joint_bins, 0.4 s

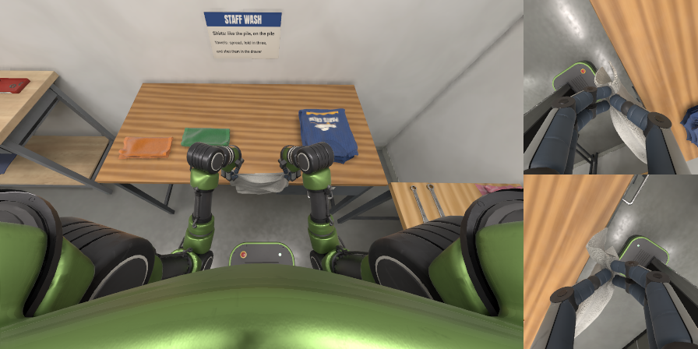R joints -17 -4 140 11 -96 166, 415 -102 1046, 5 -1 -100, -81 -58 -4, 0, tips 0 -8 143, 12 8 145, -12 8 144. L joints -15 -4 140 13 -96 164, 416 106 1046, 5 0 -100, 81 -59 4, 0, tips 0 7 142, 12 -8 144, -12 -8 144. Torso joints 678. Base. Head 0 63. Camera 95 0 1663, 45 0 -89, 0 -100 0

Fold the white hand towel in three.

132 137 108 126 139 129 0 128 128 128 128 128 128 128 128 128 131 137 108 125 139 129 0 128 128 128 128 128 128 128 128 128 128 128 128 128 128 128
